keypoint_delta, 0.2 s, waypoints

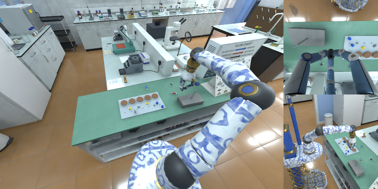R 298 517 541, -1 100 2, -97 -2 24, 14, tips 0 -15 146, 14 7 146, -13 7 146. Base. Camera 733, 0 74 67, 100 0 0

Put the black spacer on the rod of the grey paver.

R550488511489500506516501499t500505497i491495495m509497496 B500500500
